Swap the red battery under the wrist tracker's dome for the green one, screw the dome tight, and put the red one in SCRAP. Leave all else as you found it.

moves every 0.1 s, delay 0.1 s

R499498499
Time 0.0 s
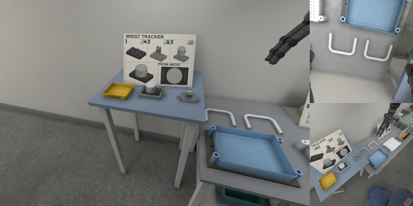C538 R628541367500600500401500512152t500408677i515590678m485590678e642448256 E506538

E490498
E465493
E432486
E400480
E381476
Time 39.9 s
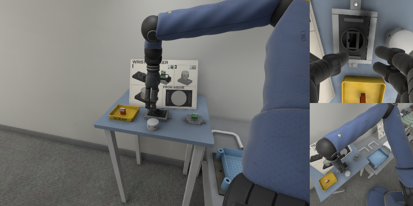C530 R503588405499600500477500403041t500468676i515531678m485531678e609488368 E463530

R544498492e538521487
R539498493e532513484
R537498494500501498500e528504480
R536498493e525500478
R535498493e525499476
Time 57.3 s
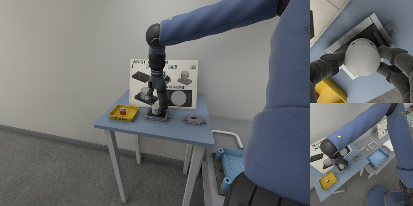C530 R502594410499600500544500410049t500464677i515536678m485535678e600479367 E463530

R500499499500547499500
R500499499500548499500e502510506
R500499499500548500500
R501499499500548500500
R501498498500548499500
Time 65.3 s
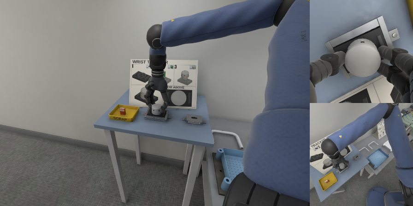C530 R503595409500600500439500579049t500464676i515536678m485536678e602484370 E463530

R499499498500535500500e494486494
R499498498500523500500
R500498499500510500500
hold
R500499499
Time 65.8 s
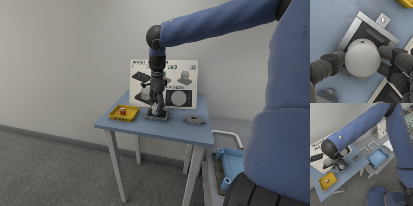C530 R503595409500600500471500596049t500464676i515536678m485536678e600481368 E463530

hold
hold
R500498499500501500500t500510498i500492499m500493499
Rt500501500i500499500m500499500
R500499498t500499500i500501500m500501500
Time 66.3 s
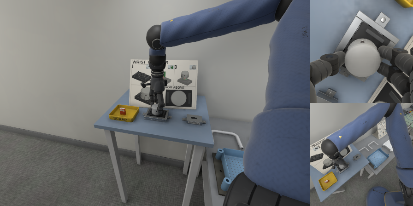C530 R503595409500600500472500596051t500463677i515537678m485536678e601481368 E463530

R499499498500497500500t500498500i500503500m500502500
R500499498500486500500t500497500i500504500m500504500
R500499499500475500500t500494500i500506500m500506500e496492496
R500498499500464500500i500504500
R500497499500456500500m500503500e494487493
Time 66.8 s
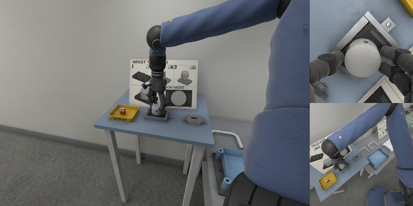C530 R503595409500600500441500581063t500457677i515543678m485542678e599477366 E463530

R500498499500453500500m500501500
R500499499500453500500
R500498499500453500500
R500498499500452500500
R500498499500452500500
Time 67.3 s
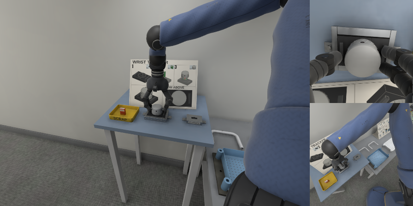C530 R503595409500600500400500505064t500456677i515543678m485543678e596471363 E463530

R500499500500452500500
R499498500500451500500
R499498499500451500500
R499498499500450501500
R500499499500450501500e497495497
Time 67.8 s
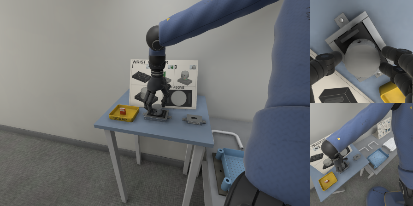C530 R503595410500600500435500424064t500456677i515543678m485543678e592466359 E463530

R499499499500451500500
R499499499500451500500
R498498498500450500500
R499498498501451500500
R499498498501450501500
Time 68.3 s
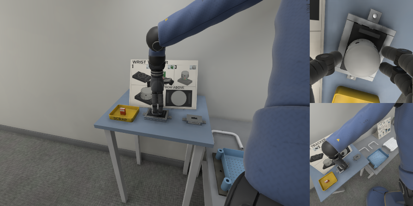C530 R502595410501600500522500402064t500456677i515543678m485543678e587460356 E463530

R500498498500452501500e497498498
R500498498500460500500e508512508
R499498499500470500500e516524516
R500499499500484500500e513520514
R500499499500495500500
